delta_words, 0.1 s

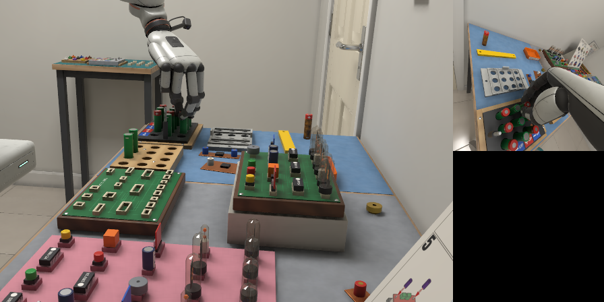R -97 266 1142, -1 100 -2, 64 -1 -77, 8, tips 22 51 176, 34 79 177, 9 81 177, -14 61 80, -31 59 72. Base. Camera 338, 1 31 95, 100 -4 0

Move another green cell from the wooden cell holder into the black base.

R down 2 close 8t500508498i499497499m500496498r500500500l501500500 B500500500
